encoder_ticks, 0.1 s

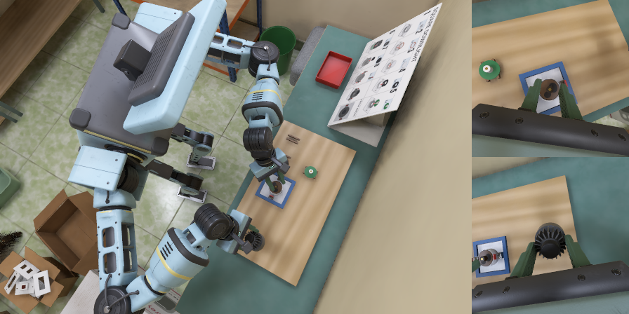R joints 121 72 -81 132 -111 86 -107, 483 -329 117, 46 -8 -88, -23 -97 -3, 50. L joints 113 4 -80 93 -120 76 41, 530 -132 83, 37 -37 -85, -72 -69 -1, 32. Torso joints 330. Base. Camera 530 -347 1025, -16 28 -95, 97 22 -10
3425,2871,1130,3547,783,3029,825,50,3332,2096,1140,3104,682,2913,2520,32,330,0,0,2048

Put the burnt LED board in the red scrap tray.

3425,2871,1130,3547,782,3030,826,40,3313,2095,1125,3104,663,2897,2522,28,330,0,0,2048
